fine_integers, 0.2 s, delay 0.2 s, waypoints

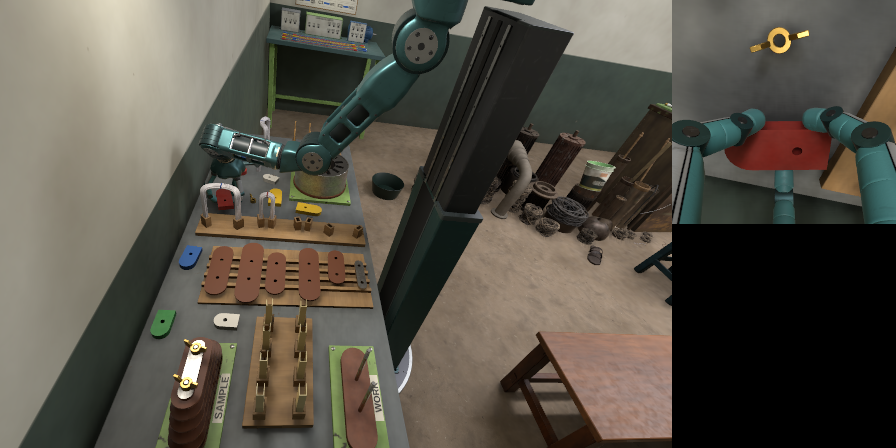R 498 -146 32, 0 0 -100, 22 98 0, 50, tips 0 -27 153, 23 14 154, -40 23 153. Base. Camera 312 735 699, -15 -76 -64, -99 6 16
49815,-14622,3221,3450,31212,44,5014,0,-2728,15292,2348,1356,15424,-3959,2286,15318,0,0,0

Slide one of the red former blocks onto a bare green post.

51624,-12905,13142,365,30937,801,3602,0,-2620,15245,2217,1296,15334,-3339,1974,15252,22,0,-1
